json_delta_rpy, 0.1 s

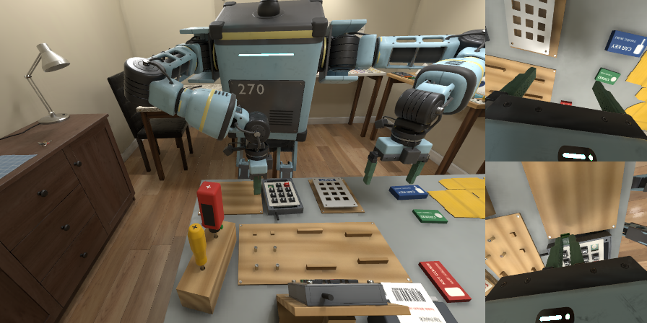R 354 1 62, 0 1 -100, -98 -21 -1, 13. L 345 370 127, 1 0 -100, -17 99 -1, 110. Base. Camera 901 62 510, -83 -16 -53, -17 98 -3

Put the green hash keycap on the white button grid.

{"right": {"position": {"x": -18.6, "y": 9.5, "z": -0.2}, "grip": 0.09}}
